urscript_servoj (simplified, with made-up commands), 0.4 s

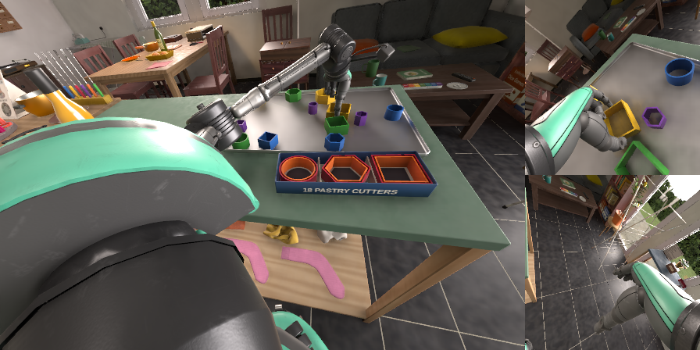R joints 133 56 -70 96 -90 107 -141, 461 -259 366, -1 0 -100, 100 0 -1, 96, tips 15 -12 123, 21 106 124, 4 106 125, -13 107 122, -28 104 102. L joints 66 59 -40 83 45 -82 45, 618 452 40, -1 -2 -100, -84 -54 1, 44, tips 15 -5 124, 15 -85 125, 7 -44 74, -10 -40 66, -21 -39 59. Torso joints 208. Base. Head 57 40. Camera 118 71 354, 30 64 -70, 83 -54 -14
right: servoj([2.3180, 0.9860, -1.2200, 1.6792, -1.5741, 1.8738, -2.4567])
right: rq_move(0)
right: set_thumb([0.015, -0.012, 0.123])
right: set_index([0.021, 0.106, 0.124])
right: set_middle([0.004, 0.106, 0.125])
right: set_ring([-0.013, 0.107, 0.122])
right: set_little([-0.028, 0.104, 0.102])
left: servoj([1.1579, 1.0230, -0.6910, 1.4515, 0.7810, -1.4279, 0.7767])
left: rq_move(137)
left: set_thumb([0.015, -0.005, 0.124])
left: set_index([0.015, -0.085, 0.125])
left: set_middle([0.007, -0.044, 0.074])
left: set_ring([-0.010, -0.040, 0.066])
left: set_little([-0.021, -0.039, 0.059])
set_torso([0.208])
set_base([0.000, 0.000, 0.0000])
set_head([0.9949, 0.6964])

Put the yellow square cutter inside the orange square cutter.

left: servoj([1.1816, 1.0180, -0.6859, 1.4484, 0.7832, -1.4527, 0.7653])
left: rq_move(182)
left: set_thumb([0.016, -0.016, 0.124])
left: set_index([0.016, -0.076, 0.125])
left: set_middle([0.007, -0.044, 0.069])
left: set_ring([-0.010, -0.040, 0.061])
left: set_little([-0.020, -0.040, 0.055])
set_base([0.000, 0.000, -0.0003])
set_head([0.9928, 0.6950])
